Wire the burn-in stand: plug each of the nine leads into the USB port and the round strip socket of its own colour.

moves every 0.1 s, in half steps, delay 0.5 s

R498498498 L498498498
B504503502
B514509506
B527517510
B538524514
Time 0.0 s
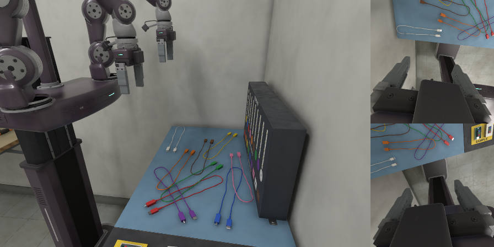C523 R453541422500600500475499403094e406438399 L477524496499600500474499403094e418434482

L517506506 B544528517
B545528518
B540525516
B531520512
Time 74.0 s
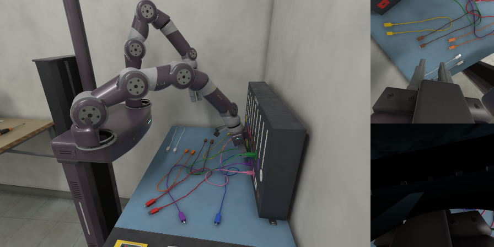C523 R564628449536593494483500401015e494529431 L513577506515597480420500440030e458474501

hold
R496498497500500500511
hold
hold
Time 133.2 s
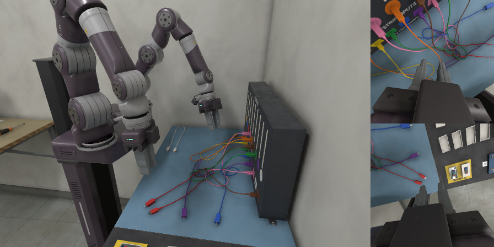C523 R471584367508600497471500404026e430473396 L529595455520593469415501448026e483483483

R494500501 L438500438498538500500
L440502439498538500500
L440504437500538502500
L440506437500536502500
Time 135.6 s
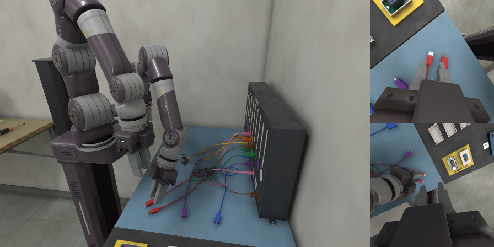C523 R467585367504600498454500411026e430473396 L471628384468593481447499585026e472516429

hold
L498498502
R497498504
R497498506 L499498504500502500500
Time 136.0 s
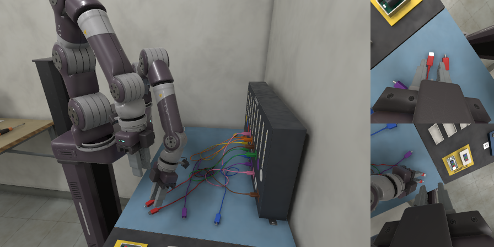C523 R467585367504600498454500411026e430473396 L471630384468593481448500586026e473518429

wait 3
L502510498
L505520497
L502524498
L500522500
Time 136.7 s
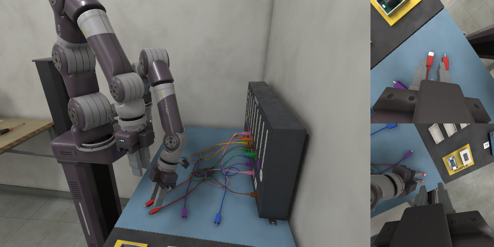C523 R467585367504600498454500411026e430473396 L471629384468593481449500586026e473518429

L500520502
L500514502
L500510502
L498508502
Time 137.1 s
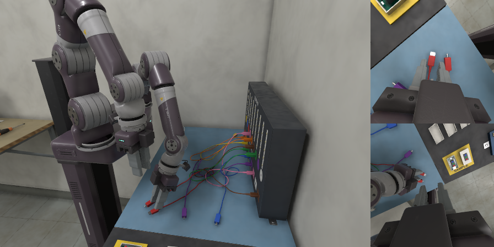C523 R467585367504600498454500411026e430473396 L471633383468593481449500586026e473520428

hold
hold
hold
L498502502500500500474
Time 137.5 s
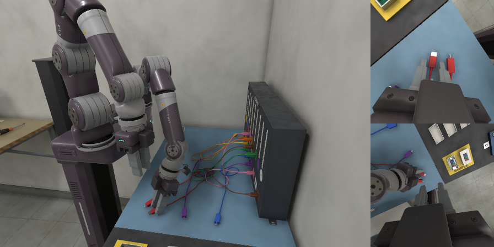C523 R467585367504600498454500411026e430473396 L471637383468593481449500586026e474524427

hold
L497502504
hold
hold
hold
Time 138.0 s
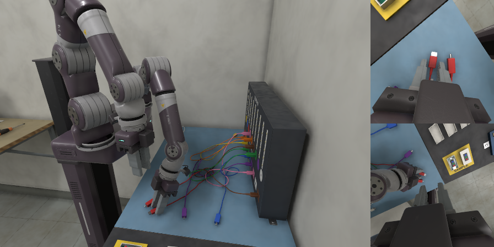C523 R467585367504600498454500411026e430473396 L471637383468593481449500586023e474525426

L497484504
L499464508500496502500
L508448524500484500500
R499498504 L519448542500472500500
L528462562500468500500
L535478575502466500500
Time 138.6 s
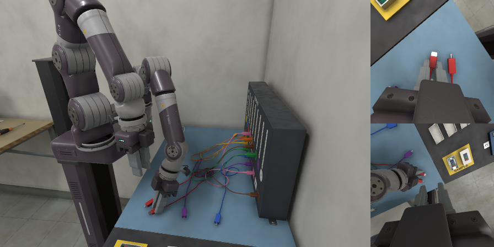C523 R467585367504600498454500411026e430473396 L471637383468593481449500586015e474525426

L539488580502464500500
L538494582500462500500
L540496582500462500500
L540496582500464500500
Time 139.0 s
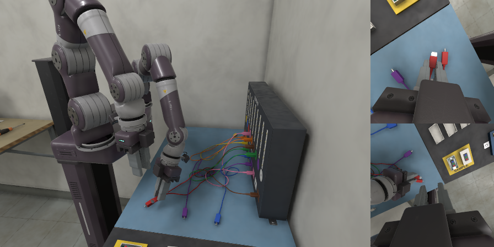C523 R467585368504600498454500411026e430473396 L475626392472593475434501575014e476512434

L540496582500464500500
L543498581502464498500
L543498581502464498500
L542498583500462500500
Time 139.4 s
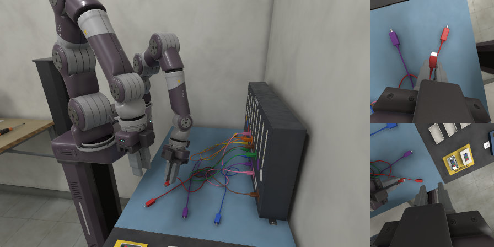C523 R467585367504600498454500411026e430473396 L483625407479592468417500556015e481506442

L542498583500462500500e532494561
L542500583502464498500e530496560
L544500581502464498500e523496563
L544498581502462500500e521498567
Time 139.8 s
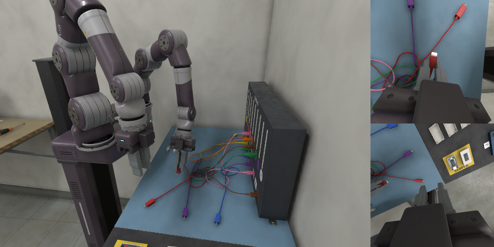C523 R467585368504600498454500411026e430473396 L492624425488593464405500532015e488503453

L543498581500462500500e519498564
L543498581500462498500e515498564
L544498581502464498500
L546498581502464500500
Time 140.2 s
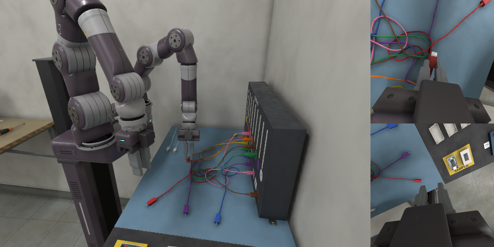C523 R467585368504600498454500411026e430473396 L501624443498592462400500504015e494502467

L547498579502462500500
L547498577502462498500
L549500578502462498500
L551498576500464500500
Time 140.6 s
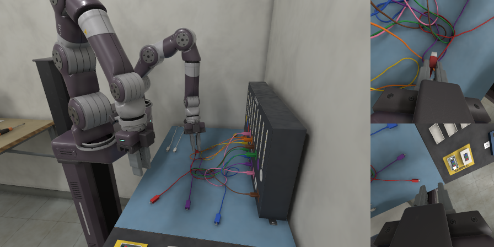C523 R467585368504600498454500411026e430473396 L511624461509592463403499476015e499502482

L554496575500464500500
L556498573502462500500
L559498569502462500500
L562498564502464498500
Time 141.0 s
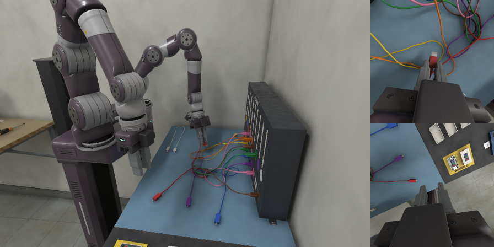C523 R467585368504600498454500411026e430473396 L521624478519593467414499449015e500502496

L569496559502464498500
L572496551500464500500
L578498542500464500500
L580498532502464500500
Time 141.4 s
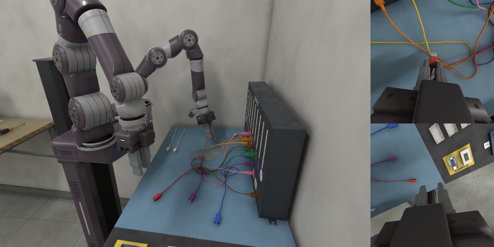C523 R467585368504600498454500411026e430473396 L533624494526593473431499428015e502503506

L575498524502468498500
L566500518500472498500
L553504511500478500500
L542506505502484500500
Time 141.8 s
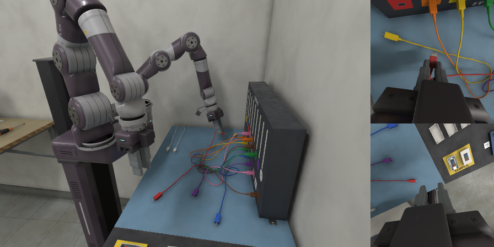C523 R467585368504600498454500411026e430473396 L548624507532593482454499411015e504505511

L528508501502488498500
L517506497500492498500
L507502497
hold
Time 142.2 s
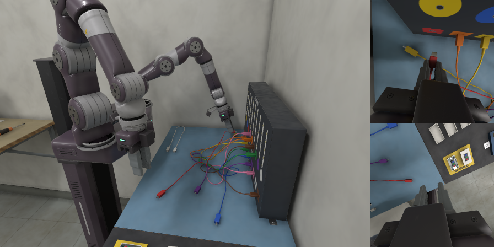C523 R467585368504600498454500411026e430473396 L564624512536593490476499403015e508511510

hold
L505496497
L511496494502500498500
L509498494
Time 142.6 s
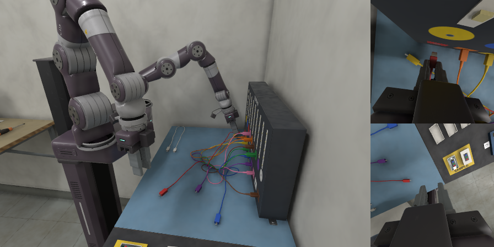C523 R467585368504600498454500411026e430473396 L570626512537593494483500401015e511515508

L509498497
L510498500
L511498498
L511498498
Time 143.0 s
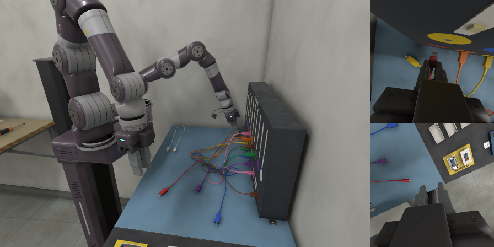C523 R467585368504600498454500411026e430473396 L571626511537593494483500401015e511515508

L510496500
L516496499499500496500
L523496498499500494500
L531494497499500492500
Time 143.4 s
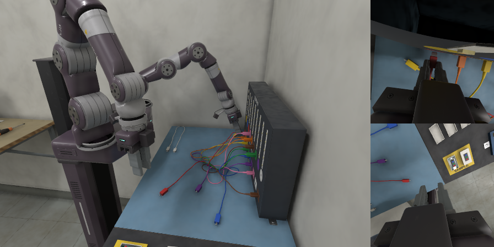C523 R467585368504600498454500411026e430473396 L574626511538592494483501401015e512517507

L537492496500500490500
L535492496500500490500
L529492499
L518494501501500496500
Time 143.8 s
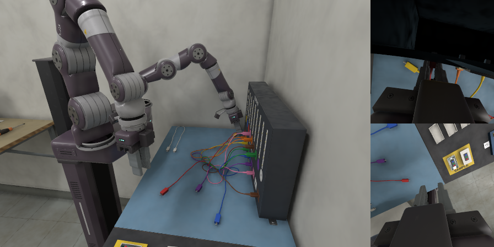C523 R467585368504600498454500411026e430473396 L575626510538592493483500401015e512518507

L506496503502500500500
L502498502502500500500
L500498502500500500500
L498498502
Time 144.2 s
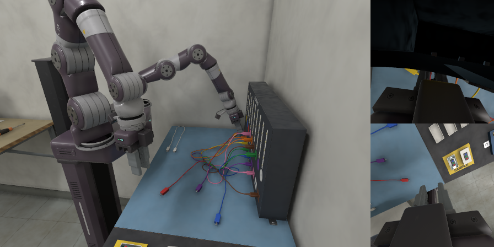C523 R466585368504600498454500411026e430473396 L576626510540592493483500401015e513519507

hold
hold
L498498502500498500511
hold
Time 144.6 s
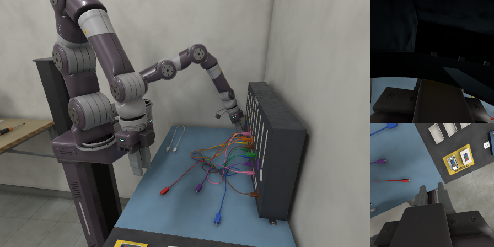C523 R467585368504600498454500411026e430473396 L576626510538592494483501402014e512518507

hold
hold
L496496499
L490486500
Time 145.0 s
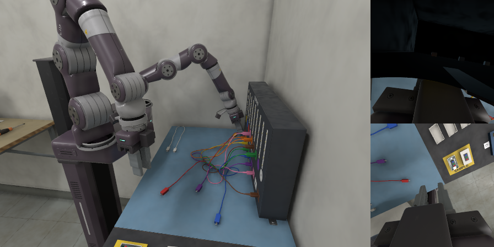C523 R467585368504600498454500411026e430473396 L576626510538592494483500401026e512518507

L486474501502498498500
L486470501505488493500
L488474500506478489500
L493478503506478489500
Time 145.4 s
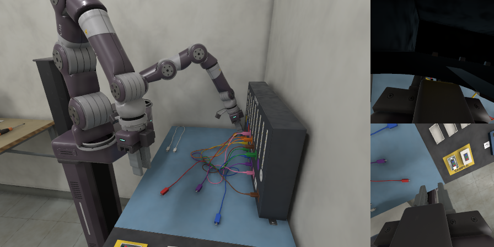C523 R467585368504600498454500411026e430473396 L576626511538592494483500401025e512518507

Re500502500 L491484503504482491500e480494486
Re500504500 L487488502504484491500e470502487
Re500500500 L487490504504484489503e458512484
L482494509504476487500
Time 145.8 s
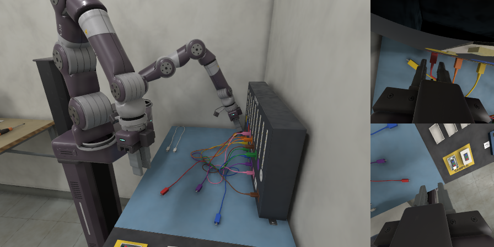C523 R467585368504600498454500411026e430473396 L573620511542591500492504400025e509511505

Re500498500 L483498515504472487500e454528484
L490502521504470487500
L493506525504470487500
L495506526497470493500
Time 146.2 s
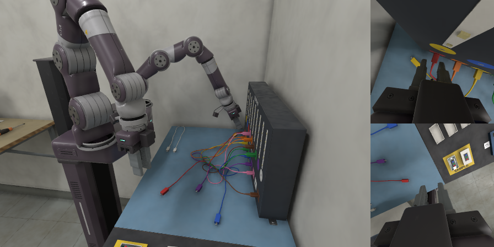C523 R467585368504600498454500411026e430473396 L573617511547588508504507400025e507510503

L498506524487472502500
L498508524483472505500
L500510524481470507500
L499516518482470507500
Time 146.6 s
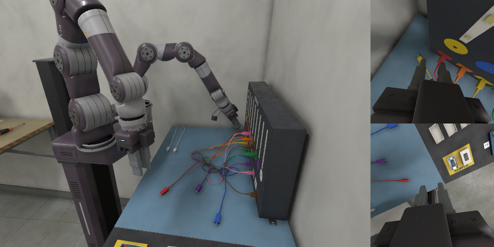C523 R467585368504600498454500411026e430473396 L571617515553582522526508404028e497515499

L500520512482472507500
L501520508484472507500
L499520506484472507500
L500518502487474506500
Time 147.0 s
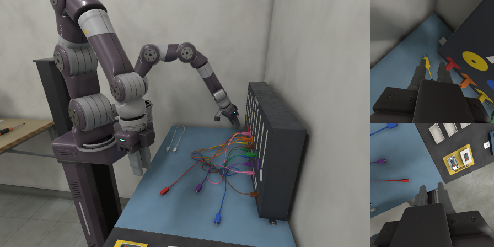C523 R467585368504600498454500411026e430473396 L571619521547584525547500412028e500516501

L500516500491476503500
L498514500496480499500
L498512500498484500500
L500508500500490500500
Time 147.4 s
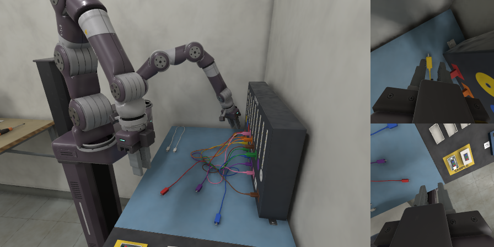C523 R467585368504600498454500411026e430473396 L571624523536590523566493425028e508516504

L500508500
L498504500500498498500
hold
hold
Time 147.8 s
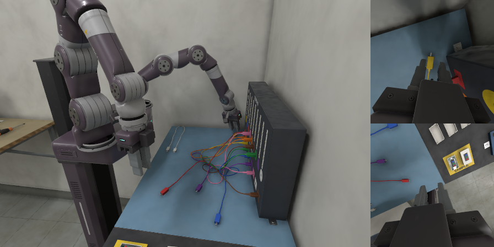C523 R467585368504600498454500411026e430473396 L570628523530592523579490439028e512520504

L498498500
hold
hold
L496504499501500504500
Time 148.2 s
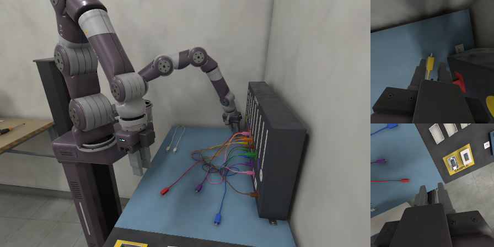C523 R467585368504600498454500411026e430473396 L571630523530592524580490441028e512521504

L494510499505500509500
L496512497506500509500
L498512498509500508500
L496514497507500505500
L496516499503500505500
L498518500
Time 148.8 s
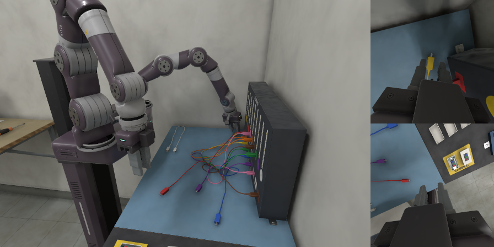C523 R467585368504600498454500411026e430473396 L570630523529592525580491441028e513521504

L500514500
L498512500
L498508500
hold
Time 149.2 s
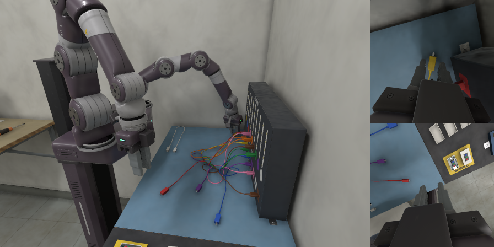C523 R467585368504600498454500411026e430473396 L570633523523593530580499441028e514525501

hold
hold
L498504502500500500471
hold
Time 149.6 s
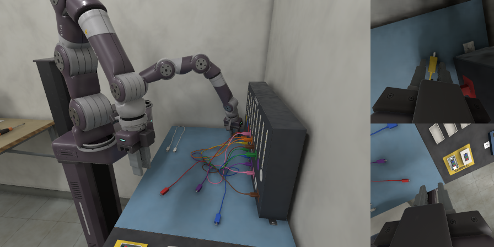C523 R467585368504600498454500411026e430473396 L570637523522593530580500441029e515529501

hold
hold
hold
hold
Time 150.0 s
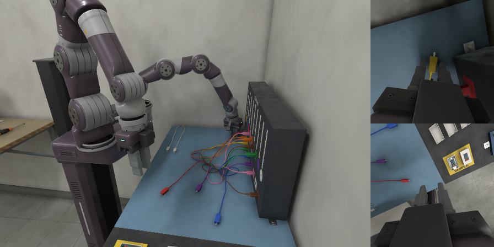C523 R467585368504600498454500411026e430473396 L570637523522593530580500441029e516529501

L487492502
L475480504498504498500
L471468505498514500500
L469462505500526502500
L473456501500532500500
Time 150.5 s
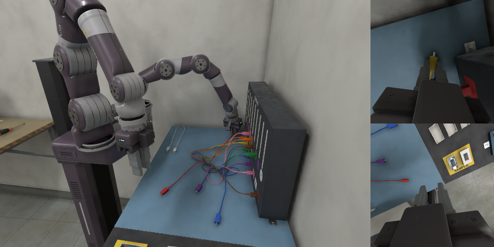C523 R467585368504600498454500411026e430473396 L570637523522593531580501441015e516529501

L480454500500534500500
L486450500500534500500
L492448499500536500500
L496448499500536502500
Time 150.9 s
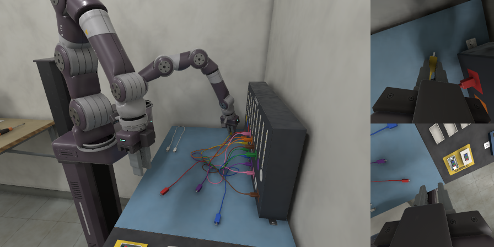C523 R467585368504600498454500411026e430473396 L564631524525593527573500432015e512520503

L500448498500534500500
L501448496502534500500
L501448494502534500500
L503454484500534500500
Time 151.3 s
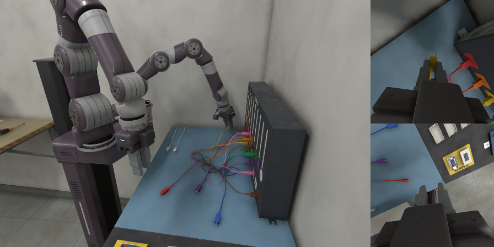C523 R467585368504600498454500411026e430473396 L562622524531593521556500417015e507512505

L505462472500536500500
L509474463500536500500
L512486457500534500500
L517490464500530500500
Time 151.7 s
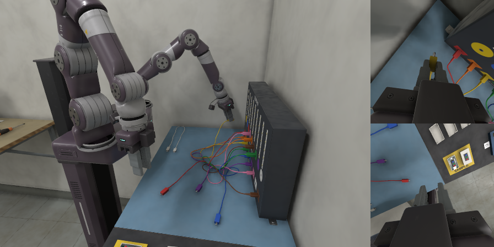C523 R467585368504600498454500411026e430473396 L562611523535593512532500405015e502502508

L518492477500528500500
L518498489500522500500
L517504495500516500500
L515506497500510500500
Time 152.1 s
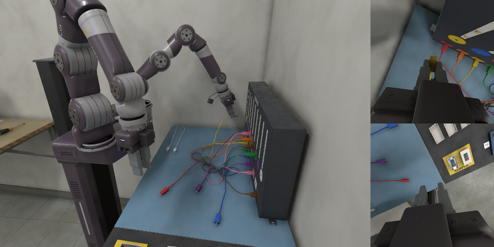C523 R467585368504600498454500411026e430473396 L564604515537593501503500400015e499498506

L511506498
L504502499500502498500
hold
hold
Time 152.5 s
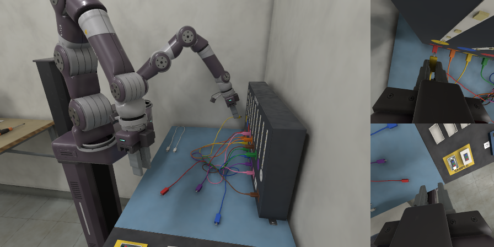C523 R467585368504600498454500411026e430473396 L568604512536593495487500401015e500499506

hold
L501498496499500504500
L503498492501500508500
L503498492503502509500
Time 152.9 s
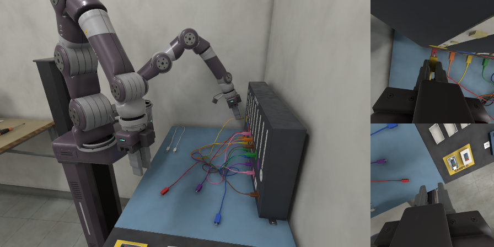C523 R467585368504600498454500411026e430473396 L570605511536593493483500402015e502501506

L503498494501502508500
L503496496
L502498498
L506498499
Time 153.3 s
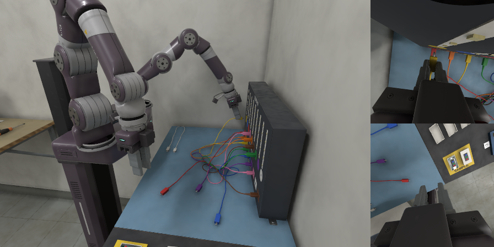C523 R467585368504600498454500411026e430473396 L570605511534594493483499401015e502502506

L509498497
L509498497
L509498497
L515496497501500496500
